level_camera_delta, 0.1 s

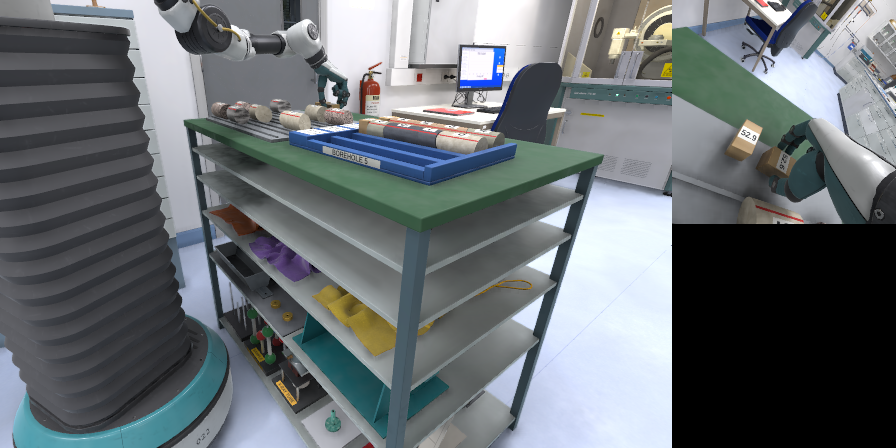R -12 128 1224, 0 100 0, 85 0 53, 39, tips 15 20 125, 24 74 125, 6 74 125, -10 40 66, -22 39 59. Base. Camera 1060, 0 41 91, 100 -1 0

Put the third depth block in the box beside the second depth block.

R500499499500500500501t500500500i499500500m500500500r500500500l500500500 B500500500
